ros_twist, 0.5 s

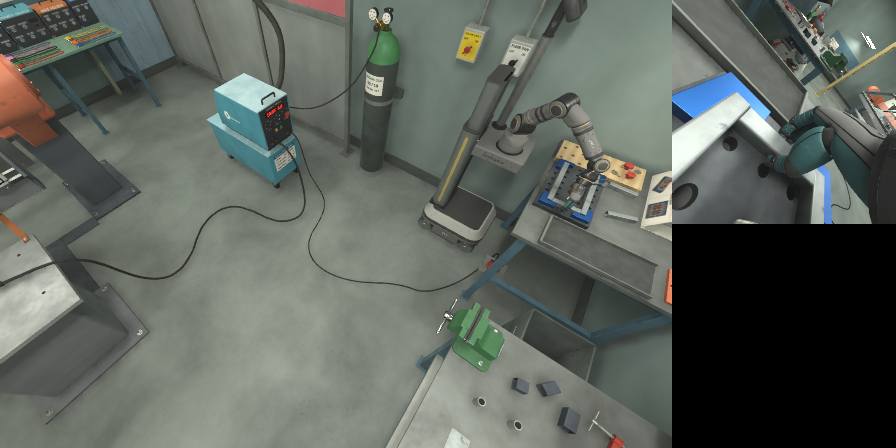R 428 -295 218, -2 -3 -100, -5 -100 3, 19, tips 14 23 104, 20 54 105, 4 55 105. Base. Camera 90 -1647 1325, -36 43 -83, 78 62 -2

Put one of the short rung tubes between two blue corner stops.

twist: {linear: {x: 0.000, y: -0.001, z: 0.002}, angular: {x: 0.00, y: 0.00, z: 0.00}}
gripper: {position: 0.025}
thumb: {thumb_x: -0.012, thumb_y: -0.068, thumb_z: 0.027}
index: {index_x: 0.006, index_y: 0.041, index_z: 0.016}
middle: {middle_x: 0.001, middle_y: 0.027, middle_z: 0.009}
cmd_vel: {linear: {x: 0.000, y: 0.000}, angular: {z: 0.000}}
